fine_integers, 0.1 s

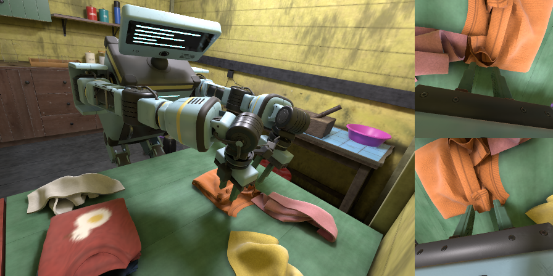R 666 -58 843, -19 16 -97, 98 -8 -20, 37. L 663 80 845, -21 -18 -96, -98 2 21, 30. Base. Camera 945 -435 1203, -66 63 -41, 65 75 12
66561,-5777,84313,-21421,-19441,408,3661,66308,7988,84510,20275,-20201,-326,3036,0,0,0

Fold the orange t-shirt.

66301,-5509,84916,-22014,-18944,349,4161,65996,8469,84916,20379,-20332,-176,3036,-2,2,-1
